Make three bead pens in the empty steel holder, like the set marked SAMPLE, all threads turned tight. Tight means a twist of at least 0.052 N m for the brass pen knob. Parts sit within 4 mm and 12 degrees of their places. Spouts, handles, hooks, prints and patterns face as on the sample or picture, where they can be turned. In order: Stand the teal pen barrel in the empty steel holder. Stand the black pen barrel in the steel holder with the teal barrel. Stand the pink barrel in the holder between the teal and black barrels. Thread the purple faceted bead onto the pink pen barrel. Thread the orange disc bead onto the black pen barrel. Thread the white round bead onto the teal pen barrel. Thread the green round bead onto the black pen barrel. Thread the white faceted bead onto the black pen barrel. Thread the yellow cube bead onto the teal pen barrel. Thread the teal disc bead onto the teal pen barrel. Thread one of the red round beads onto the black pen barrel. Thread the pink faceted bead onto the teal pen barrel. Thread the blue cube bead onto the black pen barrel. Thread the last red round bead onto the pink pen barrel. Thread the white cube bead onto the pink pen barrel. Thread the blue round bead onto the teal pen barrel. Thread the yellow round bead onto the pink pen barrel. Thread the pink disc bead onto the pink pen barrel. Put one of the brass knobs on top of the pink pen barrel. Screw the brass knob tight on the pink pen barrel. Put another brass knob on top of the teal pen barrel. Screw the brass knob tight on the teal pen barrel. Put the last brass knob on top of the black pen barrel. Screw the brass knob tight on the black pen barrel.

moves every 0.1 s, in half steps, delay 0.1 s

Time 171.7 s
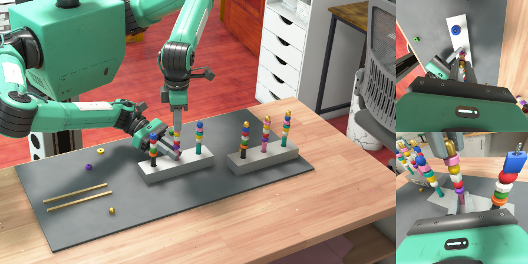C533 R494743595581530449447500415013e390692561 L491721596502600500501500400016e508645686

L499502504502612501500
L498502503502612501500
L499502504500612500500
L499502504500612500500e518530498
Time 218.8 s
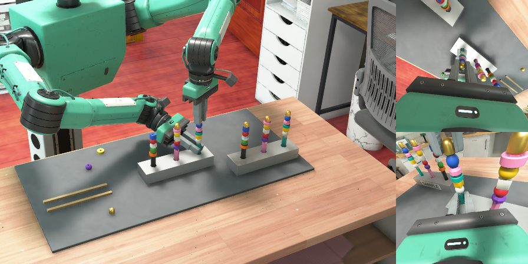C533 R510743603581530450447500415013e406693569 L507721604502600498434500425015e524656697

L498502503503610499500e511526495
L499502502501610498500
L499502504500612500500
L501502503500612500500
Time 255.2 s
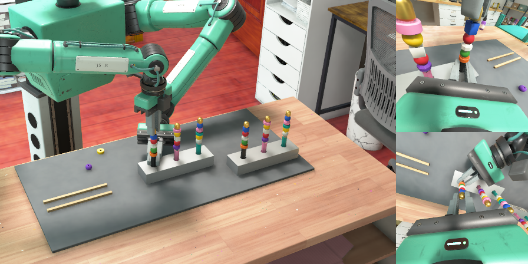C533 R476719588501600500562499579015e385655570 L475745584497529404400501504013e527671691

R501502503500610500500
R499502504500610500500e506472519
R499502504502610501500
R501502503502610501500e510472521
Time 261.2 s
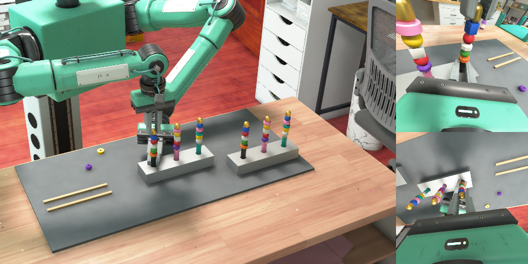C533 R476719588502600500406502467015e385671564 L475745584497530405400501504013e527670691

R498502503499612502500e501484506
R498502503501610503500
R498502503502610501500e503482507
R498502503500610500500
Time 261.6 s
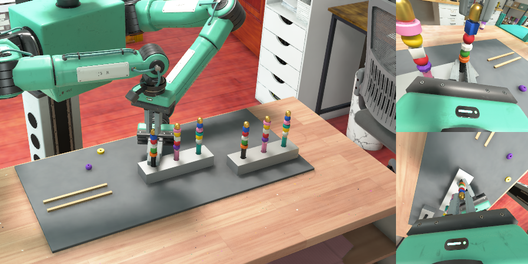C533 R476719588501600500412501547015e385667565 L475745584497530405400501504013e527670691

R498502503499610502500e503478509
R498502503502610501500
R499502504502610501500e503480509
R498502503502610501500
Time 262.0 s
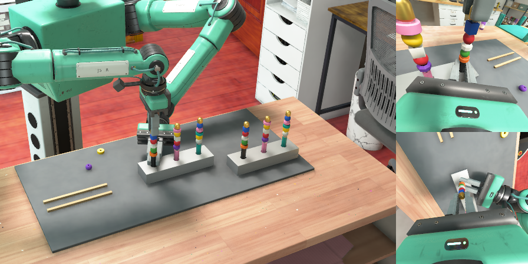C533 R476719588501600500474500596015e385662567 L475745584497529404400502504013e527671691

R499502504499610502500e505478511
R498502503501610503500
R499502504502610501500e505476513
R499502504500610500500
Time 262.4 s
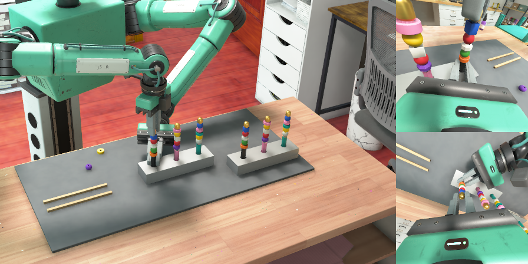C533 R476719588501600501553499585015e385657569 L475745584497529404400501504013e527671691

R499502504500610500500e504476515
R501502503502610501500
R501502503502610501500e506474516
R501502503500610500500
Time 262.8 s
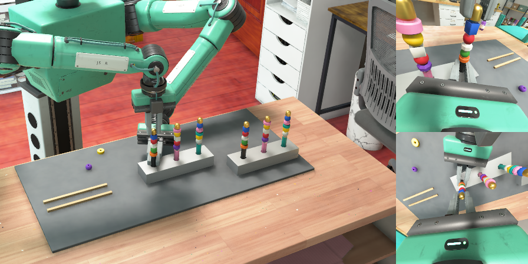C533 R476719588501600501598499519015e385651572 L475745584497529404400501503013e527671691

R499502504500610500500e506470519
R499502504500610500500
R501502503500608500500e508470523
R501502503500594500500
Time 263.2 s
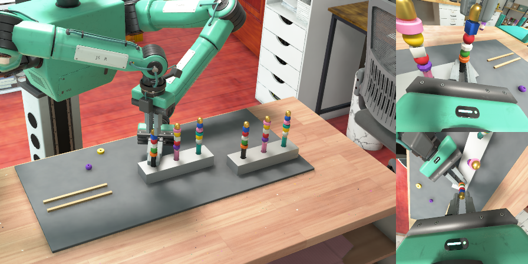C533 R476719588502600501581499441015e385644576 L475745584497529404400500503013e527671691

R501502503500572500500
R501502503500540500500
R501502503500514500500
hold
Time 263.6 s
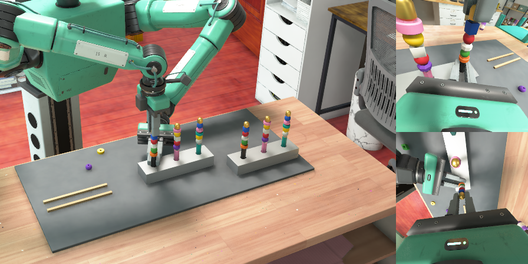C533 R476719588502600500548500412015e386640579 L475745584497530405400500503013e527671691

hold
R501502503500470500507e503510495
R501500503500438500500
R501500503500414500500
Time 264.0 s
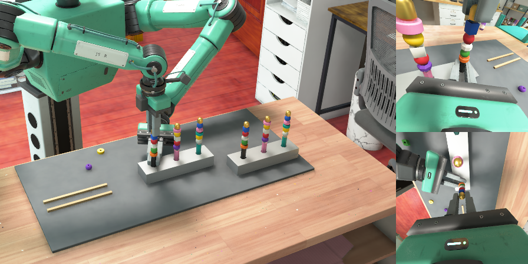C533 R476719588502600501560500420022e386640579 L475745584497529405400500503013e527671691

R501498503498398499500e500532478
R499498504498390499500
R499496504500390500500e502534480
R498498503500390500500
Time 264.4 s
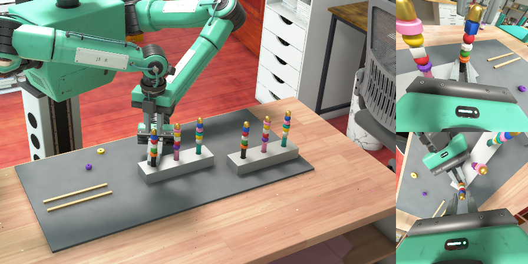C533 R477719588502600501598498482022e385647575 L475745584497530405400500504013e527671691

R501498503500390500500e504530483
R501498503500390500500
R499498504500390500500
R498498503497390501500e502528487
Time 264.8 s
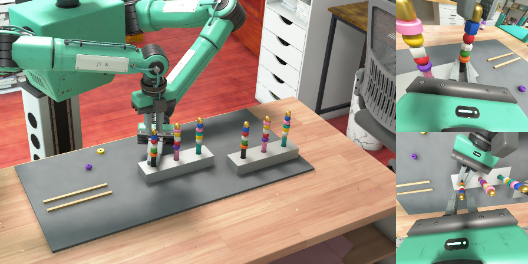C533 R476719588501600501580498560022e385653571 L475745584497530405400500504013e527671691

R499498502497388501500
R498498503500390500500e507526490
R499500502500390500500
R499498502500390500500e506524492
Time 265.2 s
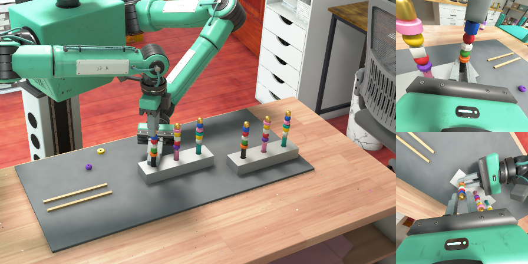C533 R476719588501600500511499599022e385659568 L475745584497530405400500503013e527671691

R499498502500390500500
R499498502498390499500e506524492
R499500502498390499500
R499500504500390500500e506520495
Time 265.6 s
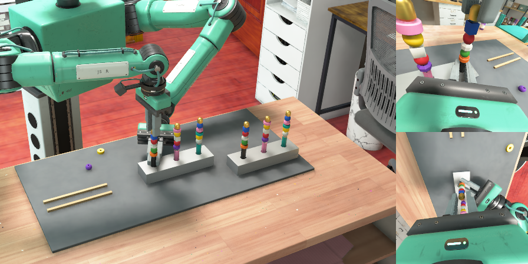C533 R476719588501600500435501576022e385664566 L475745584497530405400500503013e527671691

R501500503499390502500
R501498503497388501500e508520496
R499498502498390499500
R499498502500390500500e503520495
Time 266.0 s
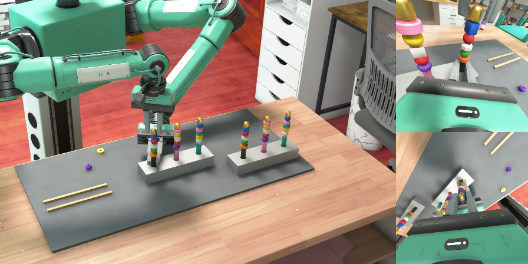C533 R476719588501600499400501503022e386668565 L475745584497530405400500503013e527671691

R499498502500390500500
R501498503500390500500e505518496
R501500503500390500500
R501498503498390499500e507516497
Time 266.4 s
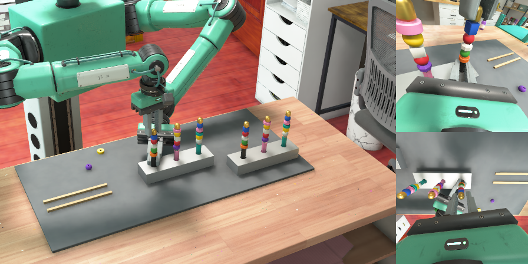C533 R476719588501600500429501429022e386672563 L475745584497530405400500503013e527671691

R499498502498394499497
R499498502500408500500
R501500503500426500500e506512499
R501500503500458500500
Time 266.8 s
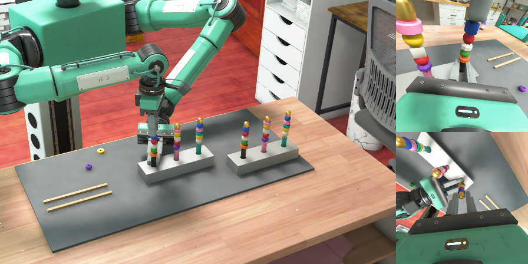C533 R476719587502600500494500400019e386676563 L475745584497530405400500503013e527671691

R501498503500486500500
R501498503500498500500
R501498503500500500497
hold
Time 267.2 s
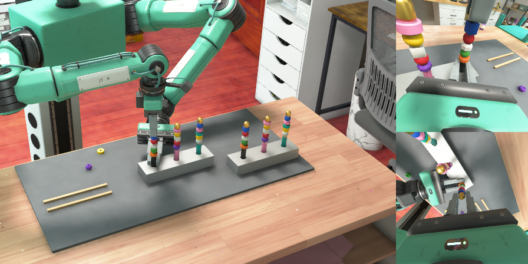C533 R476719587502600500507500400018e386676563 L475745584497530405400500503013e527671691

R499498502500500500497
hold
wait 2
R499498502500530500500
R499500502500560500500
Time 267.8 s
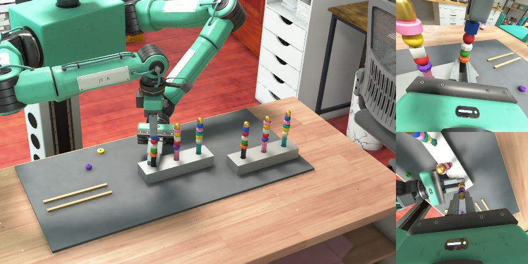C533 R476719587502600501507500400015e386676563 L475745584497530405400501503013e527671691

R499500502500586500500e502486504
R499500502500602500500
R498500503499610502500e504486505
R499500502500612500500
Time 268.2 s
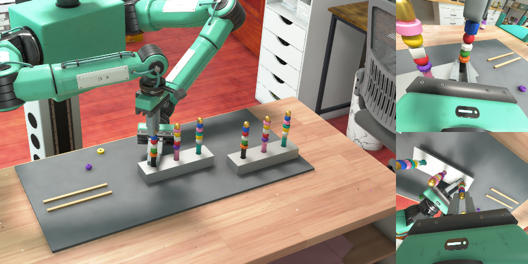C533 R476719587502600500450501413015e386674563 L475745584497530405400501504013e527670691

R499502502500610500500e499484504
R498502503500610500500
R498502503499612502500e503482507
R498502503502610501500
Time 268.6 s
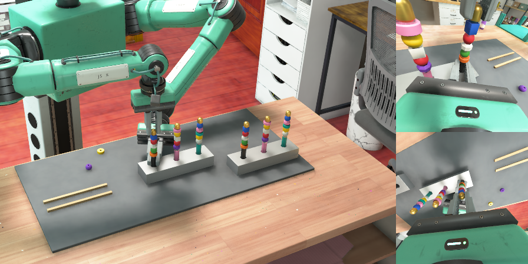C533 R476719588502600500402502478015e385670564 L475745584497530405400501504013e527670691

R499502502502610501500e503482507
R499502502502612501500
R498502503499612502500e504480508
R498502503499610502500
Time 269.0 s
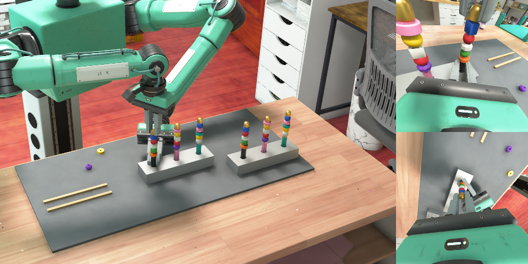C533 R476719588502600500418501557015e385666565 L475745584497530405400501504013e527670691

R499502504502612501500e506482509
R499502504502612501500
R498502503502612501500e505478511
R498502503500610500500
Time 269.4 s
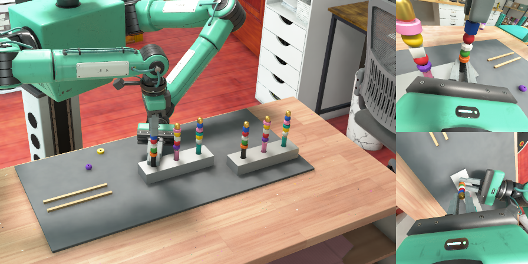C533 R476719588501600500487500599015e385662567 L475745584497529404400501504013e527671691

R499502504500610500500e505478511
R499502504502610501500
R499502504502612501500e505476513
R501502503502612501500
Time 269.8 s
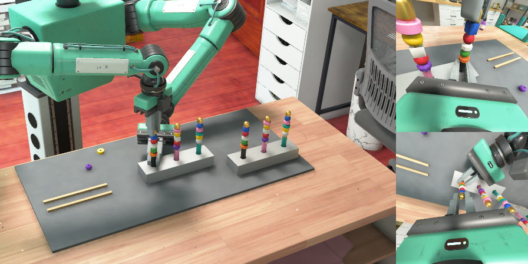C533 R476719588501600500564499577015e385656569 L475745584497529404400501504013e527671691

R499502504502612501500e506474516
R501502503500608500500
R501502503500592500500
R501502503500574500500e506484512
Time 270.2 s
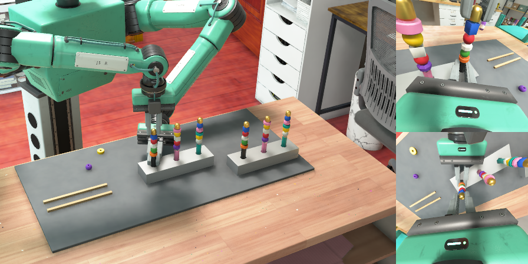C533 R476719588502600501600498506015e385650572 L475745584497529404400501503013e527671691

R501502503500542500500
R499502504500514500500
hold
hold
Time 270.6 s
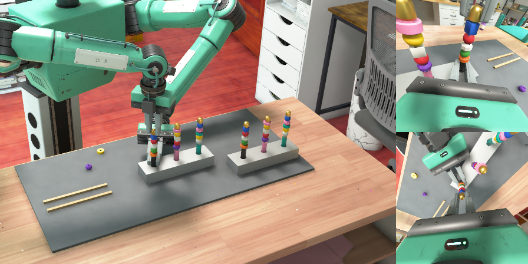C533 R476719588502600501596498471015e385647574 L475745584497529404400500503013e527671691

R501500503500472500507
R499500504500440500500
R499500504500416500500e506524487
R501498503500400500500
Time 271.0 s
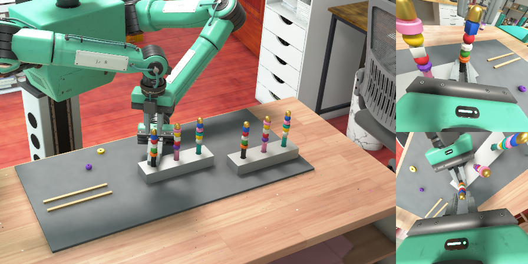C533 R476719588502600501600498491022e385650573 L475745584497530405400500503013e527671691

R501496503500394500500e505528486
R499496502498392499500
R498496503498392499500e505528489
R498498503499392502500
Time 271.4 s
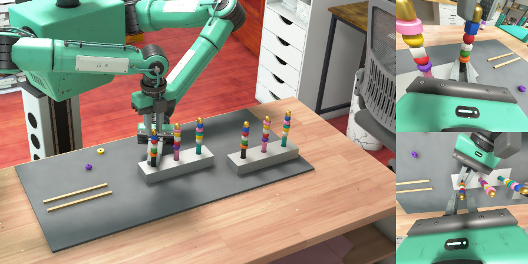C533 R476719588501600501578498562022e385655570 L475745584497530405400500503013e527671691

R499498504499392502500e507526490
R501498503500392500500
R499498502500394500500e504524491
R497500501498394499500
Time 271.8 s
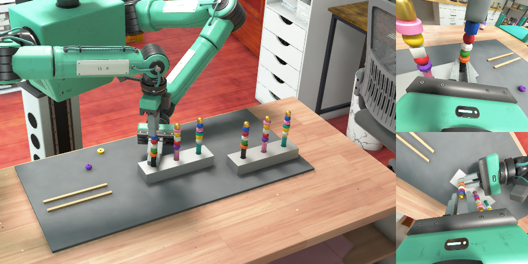C533 R476719588501600501510499600022e385660567 L475745584497530405400500503013e527671691

R499500502498394499500e505520493
R499500502500392500500
R501498503500392500500
R501498503498392499500e506520495
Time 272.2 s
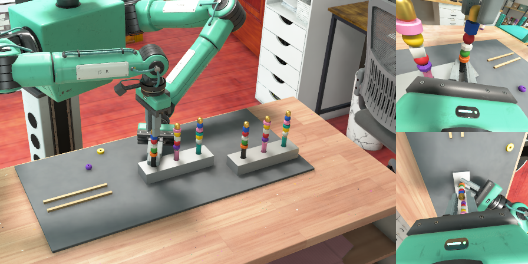C533 R476719588501600500436501577022e385665566 L475745584497530405400500503013e527671691

R499498502497392501500
R499498502497394501500e505518496
R499500502500394500500
R501498503500392500500e505518496
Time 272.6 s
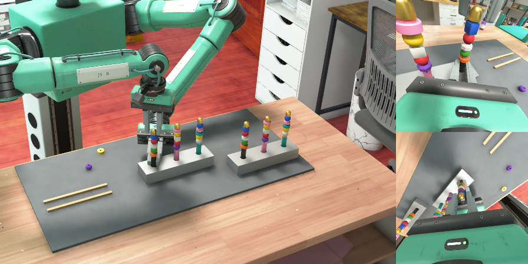C533 R476719588501600499400501507022e385669564 L475745584497530405400500503013e527671691

R501498503500392500500
R501498503500396500497e505516496
R499500502500410500500
R499498502498430499500
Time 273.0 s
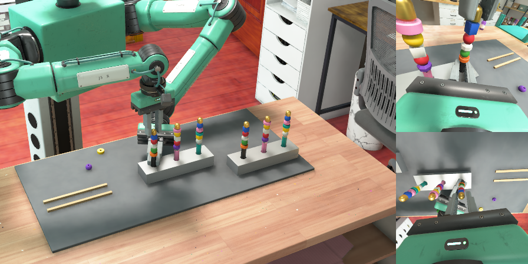C533 R476719588501600500425501434021e386673563 L475745584497530405400500503013e527671691

R501500503498460499500
R501498503500486500500
hold
R499498502500500500497
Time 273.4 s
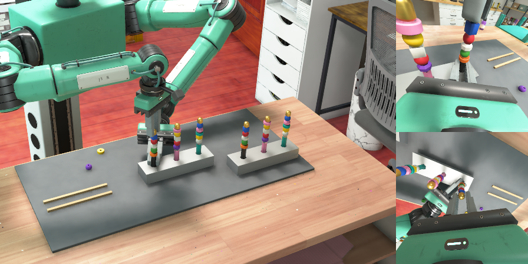C533 R476719588502600500451501413019e386675563 L475745584497530405400500503013e527671691

hold
R499498502500500500497
hold
hold
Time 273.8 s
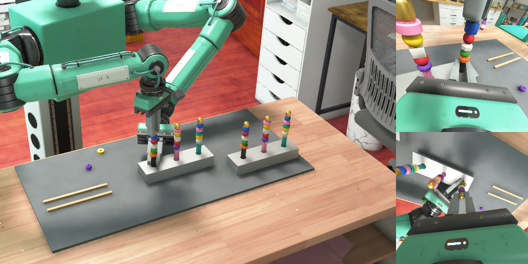C533 R476719588502600500451501413015e386675563 L475745584497530405400501503013e527670691

hold
R499498502500528500500
R499500502500558500500e502488504
R499500502500584500500
R498500503499598502500
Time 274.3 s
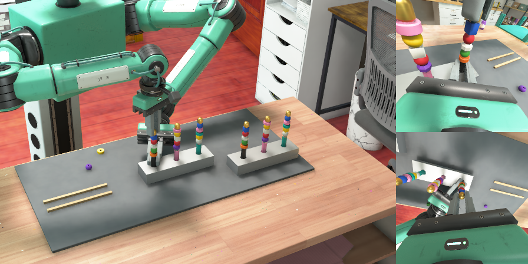C533 R476719587502600500434502425015e386673563 L475745584497530405400501504013e527670691

R499502502499606502500e501484506
R499502502500606500500
R498502503500608500500e501484506
R498502503502608501500
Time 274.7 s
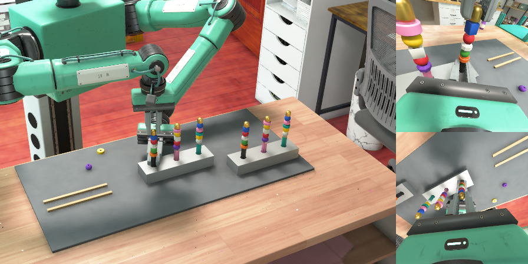C533 R476719588502600500400502490015e385670564 L475745584497530405400501504013e527670691

R498502503502606501500e503482507
R499502502499608502500
R498502503499608502500
R499500504502608501500e504482508
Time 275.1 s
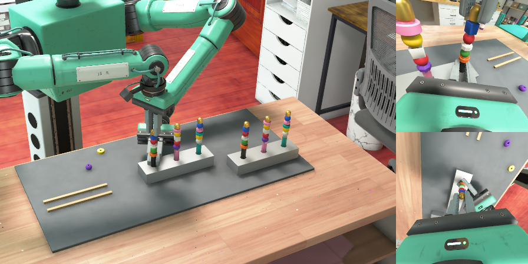C533 R476719588501600500424501565015e385666565 L475745584497530405400501504013e527670691

R499500504502608501500
R499500504500608500500e503480509
R498500503500608500500
R499500504500610500500e503478509
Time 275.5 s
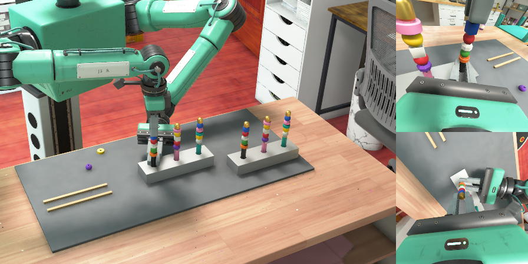C533 R476719588501600500493500600016e385662567 L475745584497529404400501504013e527671691

R501500503502608501500
R501500503502608501500e504476512
R501500503500608500500
R501498503500608500500
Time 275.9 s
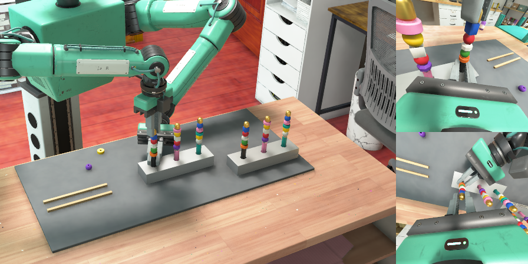C533 R476720588501600501567499575016e385656569 L475745584497529405400501504013e527671691

R501498503500608500500e503476514
R501498503500606500500
R501498503500590500500e504476515
R499498502500570500500
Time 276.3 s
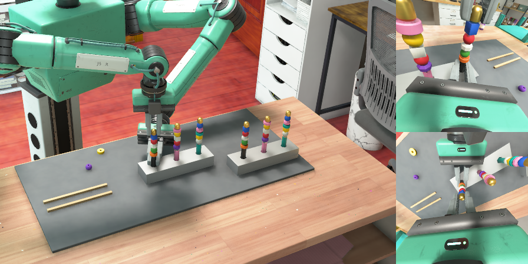C533 R476720588501600501600499505016e385651572 L475745584497530405400500504013e527671691

R499498502500542500500
hold
hold
hold
